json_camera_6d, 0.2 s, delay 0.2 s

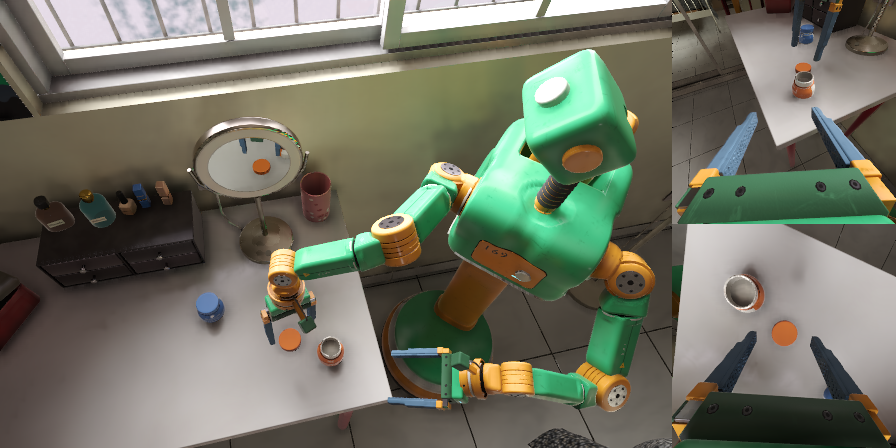R -96 230 932, -2 66 75, -90 32 -30, 80. L 121 307 866, -86 15 49, 15 -84 53, 80. Camera 987, 3 -53 -85
{"right": {"position": [-0.096, 0.230, 0.932], "rotation": [0.439, 0.677, -0.590, -0.898, 0.317, -0.305], "gripper": 0.080}, "left": {"position": [0.121, 0.307, 0.866], "rotation": [-0.488, -0.524, -0.698, 0.147, -0.837, 0.526], "gripper": 0.080}}

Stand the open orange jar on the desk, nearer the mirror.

{"right": {"position": [-0.063, 0.231, 0.931], "rotation": [0.202, 0.650, -0.733, -0.978, 0.096, -0.184], "gripper": 0.080}, "left": {"position": [0.121, 0.307, 0.866], "rotation": [-0.488, -0.524, -0.698, 0.146, -0.838, 0.526], "gripper": 0.080}}
